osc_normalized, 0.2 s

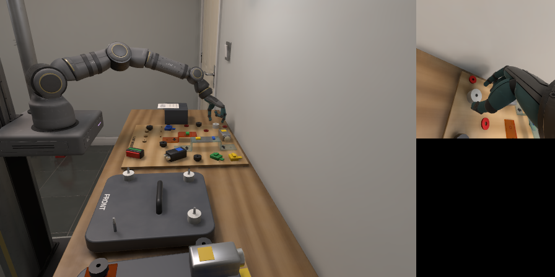R 679 140 51, 0 0 -100, 90 -44 0, 29, tips 13 10 104, 12 68 105, 5 36 62. Base. Camera 478 -911 424, 14 90 -40, 99 -14 5

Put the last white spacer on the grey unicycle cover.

[-0.004, -0.001, -0.062, 0.006, 0.003, 0.000, 0.45, -0.007, 0.032, 0.000, 0.000, -0.029, 0.000, 0.000, 0.000, 0.000, 0.000, 0.000, 0.000]
